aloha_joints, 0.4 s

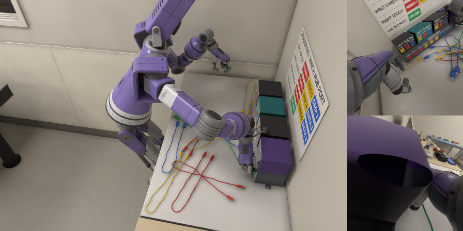R joints 107 57 -119 98 -126 92 -9, 461 -429 24, 27 -17 -95, -42 -91 4, 4, tips 14 34 106, 18 61 109, 6 45 63, -10 43 56. L joints 41 25 0 134 49 -104 10, 419 154 170, -1 -17 -98, -89 45 -7, 14, tips 17 -26 107, 17 -68 108, 6 -43 74, -10 -40 66. Torso joints 466. Base. Camera 93 -1096 1041, 2 72 -69, 100 -6 -3
[0.717, 0.429, -0.008, 2.331, 0.861, -1.824, 0.178, 0.15, 0.017, -0.026, 0.107, 0.017, -0.068, 0.108, 0.006, -0.043, 0.074, -0.010, -0.040, 0.066, 1.870, 0.998, -2.070, 1.702, -2.199, 1.603, -0.149, 0.04, 0.014, 0.034, 0.106, 0.018, 0.061, 0.109, 0.006, 0.045, 0.063, -0.010, 0.043, 0.056, 0.466, 0.000, 0.000, 0.000]

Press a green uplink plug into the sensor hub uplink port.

[0.715, 0.429, -0.006, 2.332, 0.862, -1.823, 0.177, 0.15, 0.017, -0.026, 0.106, 0.017, -0.068, 0.108, 0.006, -0.044, 0.074, -0.010, -0.040, 0.065, 1.874, 1.009, -2.067, 1.724, -2.205, 1.612, -0.138, 0.00, 0.015, 0.037, 0.105, 0.019, 0.057, 0.107, 0.006, 0.045, 0.063, -0.010, 0.043, 0.056, 0.466, 0.000, 0.000, 0.000]
